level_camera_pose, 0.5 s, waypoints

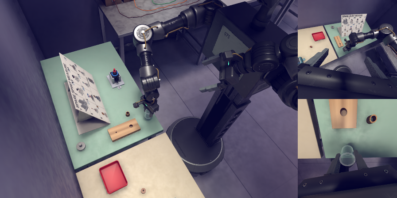R 61 1079 648, -1 100 0, -64 0 77, 40. L 243 584 518, -64 73 24, 18 -16 97, 110. Base. Camera 1162, 5 82 57, 100 -6 0
R515770412499600500436500577040 L561646379436573524518484597110 B500500500

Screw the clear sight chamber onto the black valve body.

R486755451500600500465500593030 L560646380436573524518484597110
